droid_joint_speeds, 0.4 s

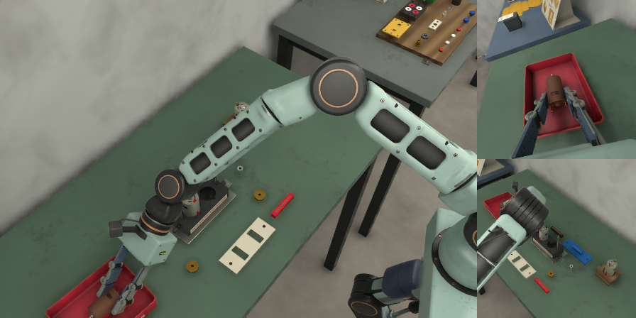R joints 18 63 41 82 14 22 -79, 691 245 894, 32 63 -71, 89 -45 0, 38. Torso joints 374. Base. Camera 333 531 1841, 19 -59 -79, -95 -31 1

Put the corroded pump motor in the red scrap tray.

[-0.01, 0.05, 0.00, -0.02, -0.01, -0.01, -0.02, 0.79, 0.000, 0.000, 0.000, 0.000]
